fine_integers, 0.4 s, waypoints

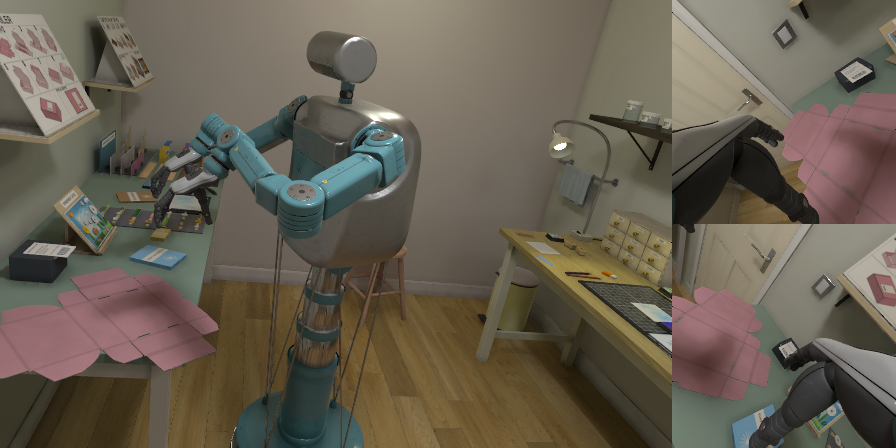R 423 -211 1064, 0 0 -100, 100 0 0, 96, tips 15 -12 123, 21 106 124, 4 106 125. L 464 87 1099, 0 0 -100, -100 0 0, 96, tips 15 12 123, 21 -106 124, 4 -106 125. Base. Camera 727 1257 1570, -47 -81 -34, -88 44 16
42317,-21141,106436,22213,22212,-9,9600,1501,-1200,12308,2122,10560,12426,403,10630,12534,46389,8692,109932,22216,-22209,27,9600,1522,1198,12310,2117,-10567,12423,410,-10621,12529,0,0,0

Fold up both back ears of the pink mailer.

42384,-21125,106411,22215,22221,4,9600,1500,-1198,12309,2123,10560,12426,403,10630,12534,46468,8711,109893,22218,-22203,-3,9600,1522,1198,12310,2117,-10567,12423,410,-10621,12529,3254,-10691,1844
